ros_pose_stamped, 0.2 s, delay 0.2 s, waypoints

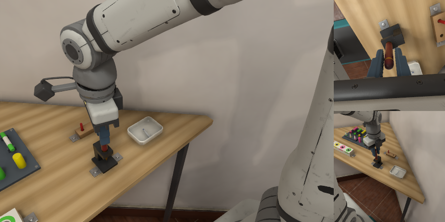R 422 178 116, 0 0 -100, 99 -12 0, 19. Camera 77 282 523, 57 -46 -68, -55 -83 10
pose: {position: {x: 0.4216, y: 0.1776, z: 0.1162}, orientation: {x: 0.748, y: 0.664, z: 0.001, w: 0.001}}
gripper: {position: 0.0195}

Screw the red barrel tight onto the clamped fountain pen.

pose: {position: {x: 0.4212, y: 0.1782, z: 0.1162}, orientation: {x: 0.538, y: 0.843, z: 0.001, w: 0.000}}
gripper: {position: 0.0075}
